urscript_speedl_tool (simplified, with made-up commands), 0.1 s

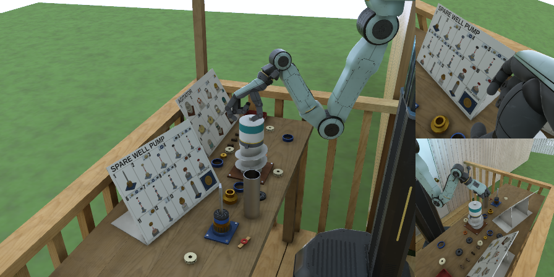R 107 706 1352, -6 92 -39, -98 2 20, 33, tips 21 21 133, 21 93 135, 8 53 89, -14 49 80. Base. Camera 994, -2 50 87, 100 4 0

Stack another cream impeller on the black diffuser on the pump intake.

speedl(in_tool([-0.217, -0.016, -0.089, -0.18, 0.00, 0.43]), a=5)
rq_move(181)
set_thumb([0.000, 0.000, 0.000])
set_index([0.000, 0.000, 0.000])
set_middle([0.000, 0.000, 0.000])
set_ring([0.000, 0.000, 0.000])
set_base([0.000, 0.000, 0.00])
